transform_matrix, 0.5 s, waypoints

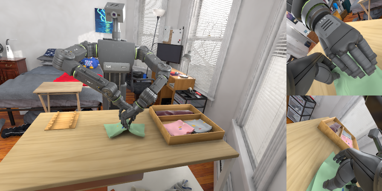R 493 31 54, 4 1 -100, 11 99 1, 62, tips 12 2 104, 18 77 105, 3 76 105, -11 77 102, -23 77 91. L 569 23 54, 1 1 -100, 11 99 1, 0, tips 14 -33 104, 18 -45 106, 4 -44 106, -11 -39 102, -23 -40 92. Base. Camera 1226 -97 499, -89 26 -37, 25 96 8
right matrix: -0.993 0.108 0.041 0.493 0.108 0.994 0.005 0.031 -0.040 0.010 -0.999 0.054; gripper: 0.062; thumb: 0.012 0.002 0.104; index: 0.018 0.077 0.105; middle: 0.003 0.076 0.105; ring: -0.011 0.077 0.102; little: -0.023 0.077 0.091
left matrix: -0.993 0.115 0.007 0.569 0.115 0.993 0.009 0.023 -0.006 0.010 -1.000 0.054; gripper: 0.000; thumb: 0.014 -0.033 0.104; index: 0.018 -0.045 0.106; middle: 0.004 -0.044 0.106; ring: -0.011 -0.039 0.102; little: -0.023 -0.040 0.092
base: 0.000 0.000 0.000

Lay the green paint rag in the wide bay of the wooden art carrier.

right matrix: -0.997 0.063 0.039 0.494 0.063 0.998 0.007 0.023 -0.038 0.009 -0.999 0.043; thumb: 0.013 0.002 0.104; index: 0.017 0.077 0.105; middle: 0.003 0.077 0.105
left matrix: -0.993 0.114 0.006 0.569 0.114 0.993 0.009 0.023 -0.005 0.010 -1.000 0.053; thumb: 0.019 -0.070 0.080; index: 0.015 -0.020 0.093; middle: 0.004 -0.032 0.099
